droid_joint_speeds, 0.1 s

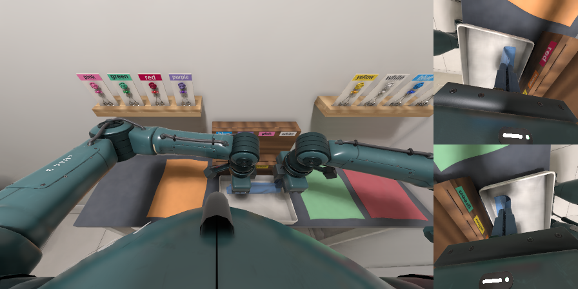R joints 64 60 -83 132 64 -85 -17, 338 -211 91, 11 0 -99, -99 1 -11, 3. L joints 72 5 -91 104 66 -92 9, 336 -65 92, 10 -1 -99, 99 0 10, 3. Torso joints 378. Base. Head 0 48. Camera 108 0 544, 67 0 -74, 0 -100 0

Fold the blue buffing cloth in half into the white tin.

[-0.16, 0.09, -0.11, 0.20, -0.37, 0.10, 0.17, 1.00, -0.08, 0.00, -0.14, 0.18, -0.22, 0.02, 0.22, 1.00, 0.000, 0.000, 0.000, 0.00, 0.00, 0.00]
